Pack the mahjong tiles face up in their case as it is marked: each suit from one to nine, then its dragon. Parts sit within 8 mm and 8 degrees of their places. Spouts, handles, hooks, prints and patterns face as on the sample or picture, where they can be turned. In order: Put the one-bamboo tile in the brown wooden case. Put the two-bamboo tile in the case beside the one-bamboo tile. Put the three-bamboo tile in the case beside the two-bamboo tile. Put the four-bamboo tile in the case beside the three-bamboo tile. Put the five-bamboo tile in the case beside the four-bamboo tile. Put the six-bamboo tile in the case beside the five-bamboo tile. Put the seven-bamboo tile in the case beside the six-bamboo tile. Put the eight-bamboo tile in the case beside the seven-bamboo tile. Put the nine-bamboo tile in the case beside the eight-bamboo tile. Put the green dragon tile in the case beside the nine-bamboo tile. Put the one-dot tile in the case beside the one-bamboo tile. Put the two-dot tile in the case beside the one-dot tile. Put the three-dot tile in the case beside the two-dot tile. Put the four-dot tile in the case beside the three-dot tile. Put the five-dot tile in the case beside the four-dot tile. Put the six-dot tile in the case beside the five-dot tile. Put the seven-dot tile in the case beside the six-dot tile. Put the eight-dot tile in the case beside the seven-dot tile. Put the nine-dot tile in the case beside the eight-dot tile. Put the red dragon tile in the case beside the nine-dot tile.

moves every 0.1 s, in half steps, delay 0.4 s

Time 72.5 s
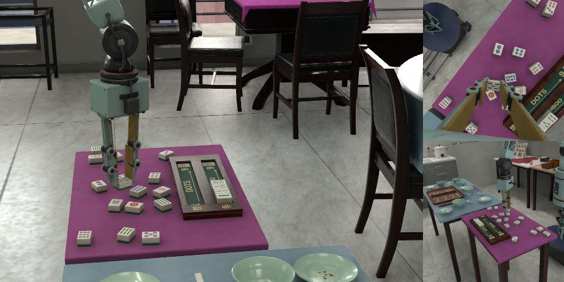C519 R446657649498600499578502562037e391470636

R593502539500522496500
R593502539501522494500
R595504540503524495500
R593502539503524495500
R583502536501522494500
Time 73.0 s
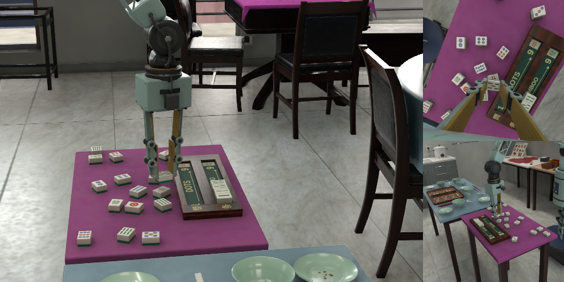C519 R471657660498600499591503542037e399483641

R570504530501520494500
R549508520501516494500
R528510512502510497500
R509508505
R502504501
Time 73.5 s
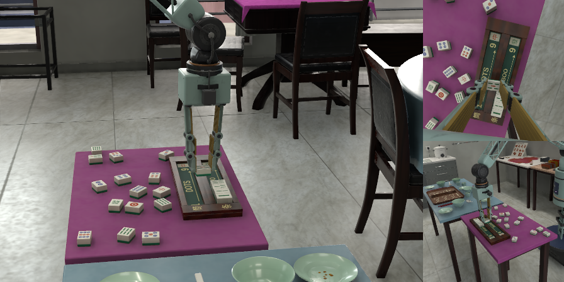C519 R495657670498600499598503522037e408500645

R498502499
hold
hold
R500508500
R500518500
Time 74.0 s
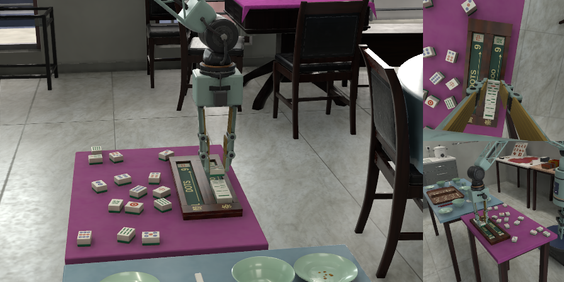C519 R503659673499600500599501514037e410506647

R501524498
R501522498
R501518498499500497500
R499516497
R499510497
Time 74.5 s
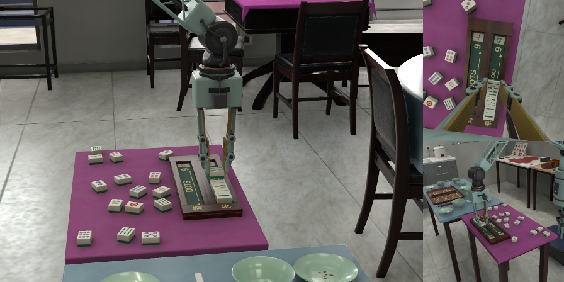C519 R502661673499600500599501514037e411507647

R501506498
hold
hold
hold
R500500500500500500517
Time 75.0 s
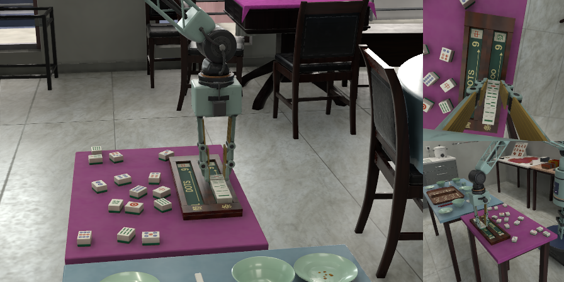C519 R503665673501600500599500514037e412510647

hold
hold
hold
hold
hold
R498496499
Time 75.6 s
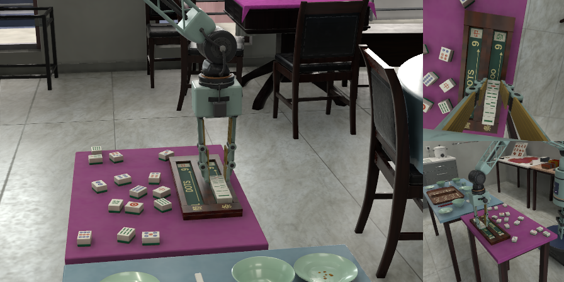C519 R503666673500600500599500514046e412510647

R498490499
R498480496500504500500
R492474490500512500500
R480474474502528501500
R466480452502546501500
R452492429499560502500
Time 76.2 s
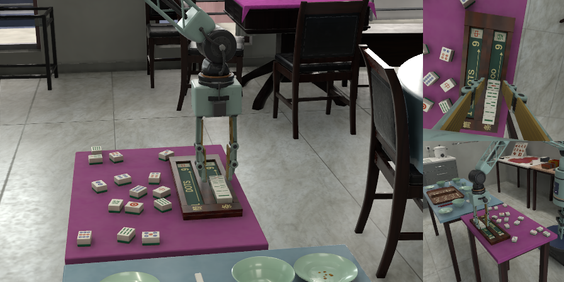C519 R503665672500600500599500514055e411509647

R443496417499566502500
R437498414501568503500
R435500410501568503500
R435500410498566503500
R435500410498566503500
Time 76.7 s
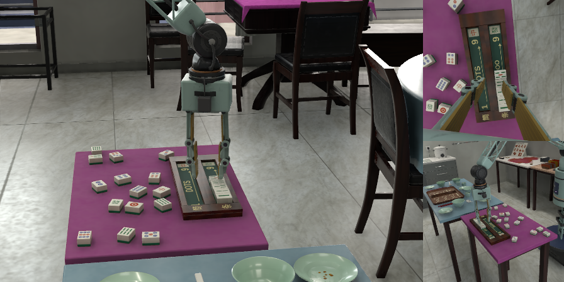C519 R496660663501600500598499482055e408498641

R435498410498566503500
R436498408500568504500
R435500410500568504500
R435500410498566503500
R436502413498566503500
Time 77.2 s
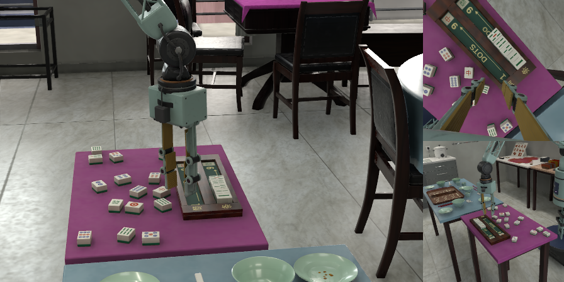C519 R478660639502600501569499427055e403484627

R438504412498566503500
R447510424498562503500
R459518443498552503500
R477520465498536503500
R489516484498518503500
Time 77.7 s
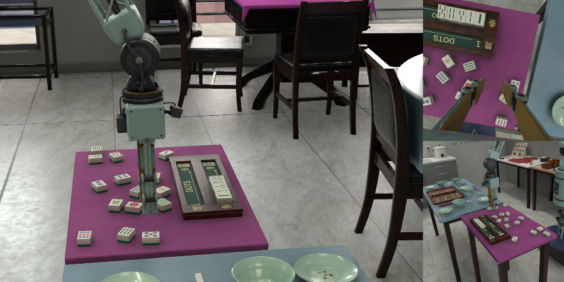C519 R461660615502600501512501401055e398475611

R498508496498506503500
R500504500
hold
hold
hold
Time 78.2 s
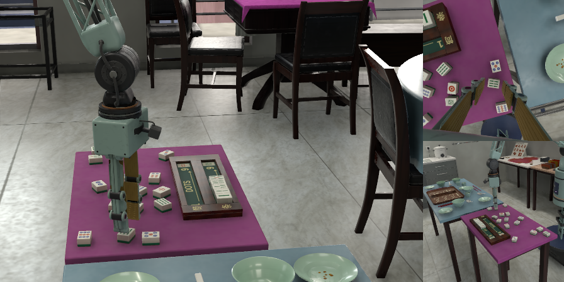C519 R452663602501600501471501404055e397474602

R500510500
R500520500
R500526500
R500520500500500500460
R500512500500500500460
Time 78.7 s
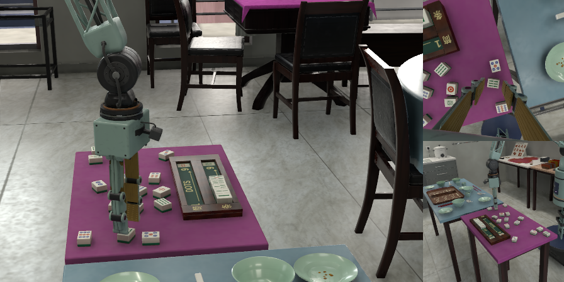C519 R452664602500600500471500404055e397474603

R500506500500500500460
R500502500501500498460
R500502500500500500490
R500502500500500500490
R500502500500500500490
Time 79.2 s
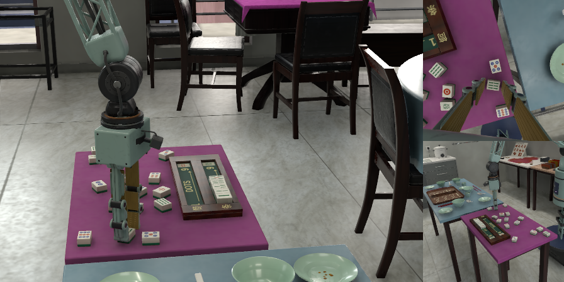C519 R452669602499600500471500404046e400478603

hold
hold
hold
hold
R500490500
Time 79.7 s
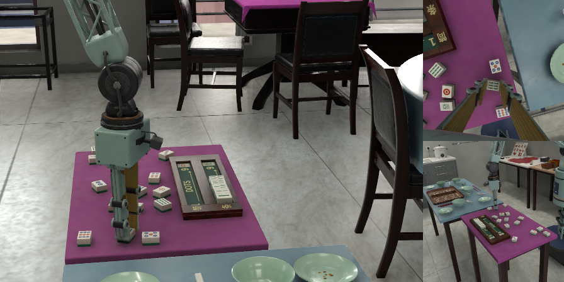C519 R452669602500600500471500404037e400478603

R500476500
R502458504500496500500
R509450512500488500500
R520454533499470502500
R534468553499452502500
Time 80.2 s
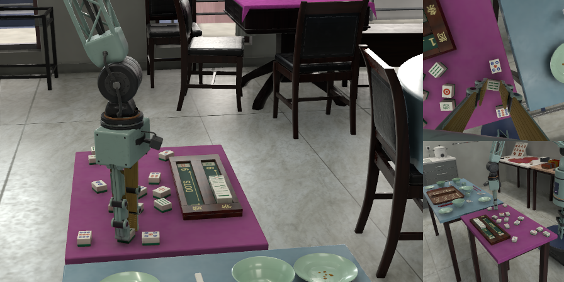C519 R452668602500600500471500404037e400478603

R548486575499442502500
R556496589500438500500
R560502594501436498500
R559500596502434497500
R561500597504434498500
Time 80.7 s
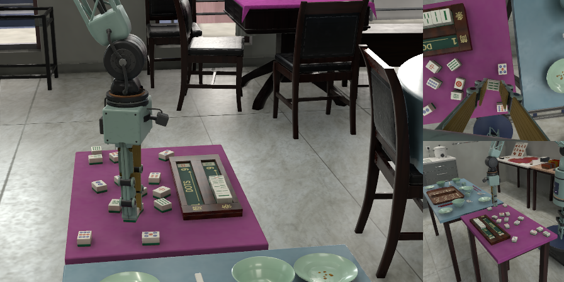C519 R456658608500600500492500400037e395471607

R561500597504436498500
R562502595504436498500
R561500597504436498500
R562502595502436497500
R562502595502436497500
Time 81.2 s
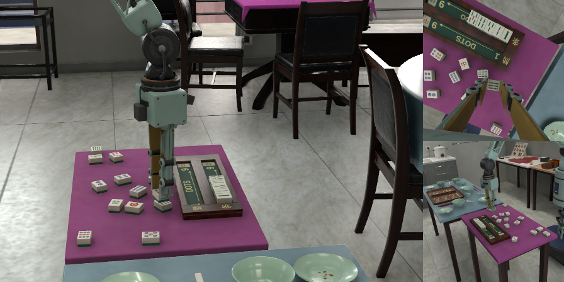C519 R471657633498600499550500413037e400480624

R561502597505436496500
R560502594505436496500
R555502584505438496500
R546504572502442497500
R531508549502458497500
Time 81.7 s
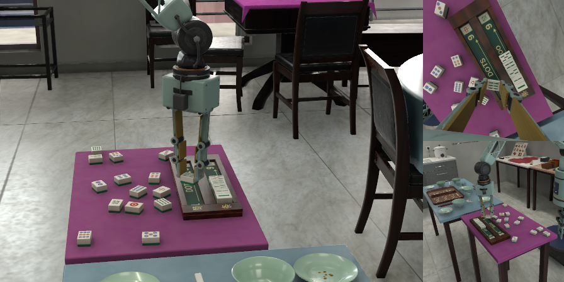C519 R488657659498600498590501457037e405492639

R519510527502474497500
hold
R502504501
R501502498503500499500
hold
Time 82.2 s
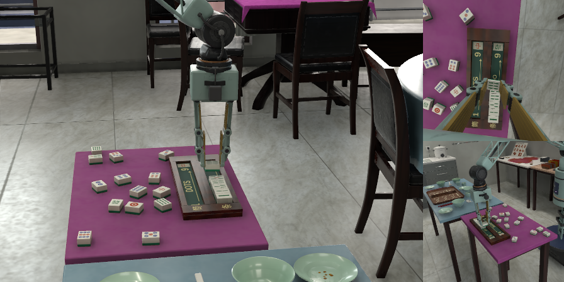C519 R500658679498600498600502509037e409506651

hold
R498498499
R498500499
R500508500
R500518500
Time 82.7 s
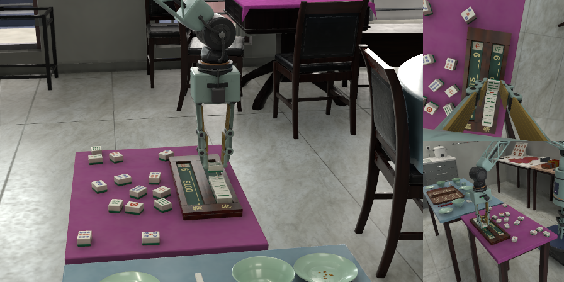C519 R502659680500600500599500515037e409507651

R500524500
R501522498
R499520497
R500518496
R499510497
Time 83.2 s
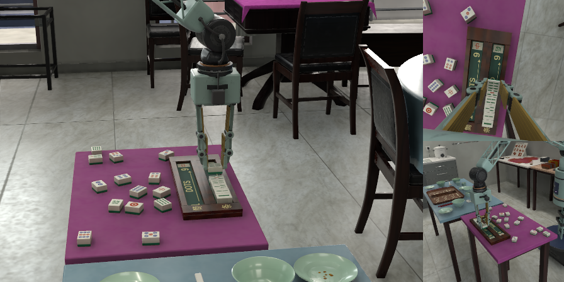C519 R501661680499600500599501515037e410508651

R501506498
hold
hold
R500502500500500500510
hold
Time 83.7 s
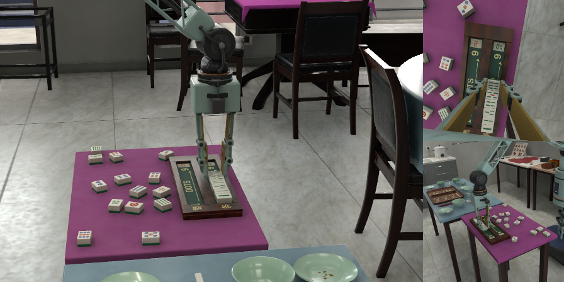C519 R501665680500600500599500515037e411511651

hold
hold
R500494500
R500488500
R496478502
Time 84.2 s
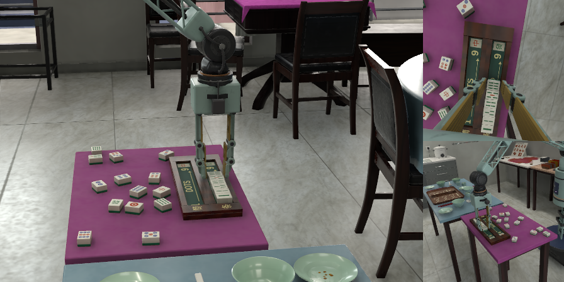C519 R502666680500600500599500514048e411511651

R490474506
R470476515
R448484525500498500500
R426490535498496499500
R413496541
